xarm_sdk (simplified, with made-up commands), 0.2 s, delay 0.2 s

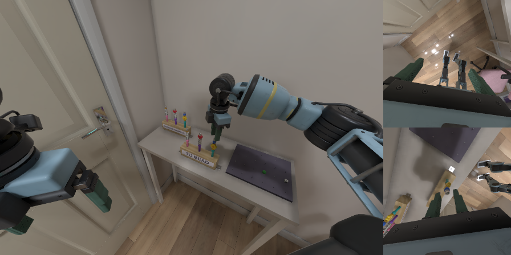R 567 -224 992, 0 0 -100, -100 2 0, 30. L 329 160 1097, 0 0 -100, 0 -100 0, 110. Base. Camera 193 -22 1340, 78 -20 -60, -25 -97 0
right.set_servo_cartesian([567.2, -224.4, 992.4, 179.9, 0.1, -90.9])
right.set_gripper_position(230)
left.set_servo_cartesian([329.3, 159.5, 1097.1, 180.0, 0.0, 0.0])
left.set_gripper_position(850)
base.move(0.0, 0.0, 0.0)

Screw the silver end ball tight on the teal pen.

right.set_servo_cartesian([541.6, -198.3, 1044.6, 179.8, 0.1, -90.9])
left.set_servo_cartesian([329.1, 159.7, 1097.1, 180.0, 0.0, 0.0])
